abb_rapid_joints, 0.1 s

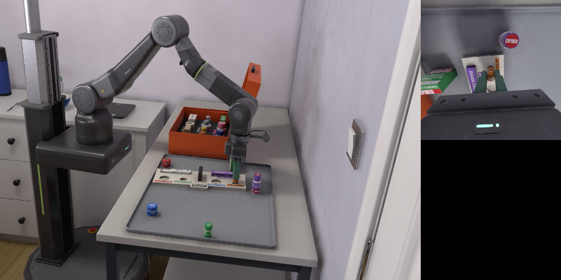R joints 10 56 63 0 62 -20, 662 -169 881, 0 0 -100, 18 -98 0, 17. Torso joints 457. Camera 800 -1412 1511, -17 91 -38, 98 21 6
MoveAbsJ [9.7,55.8,62.5,0.3,61.7,-20.0], vmax, fine, tool0;
g_MoveTo 16.8;
Set_torso [456.9];

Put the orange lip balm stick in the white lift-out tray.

MoveAbsJ [9.7,56.4,62.9,0.3,60.6,-20.0], vmax, fine, tool0;
g_MoveTo 13.4;
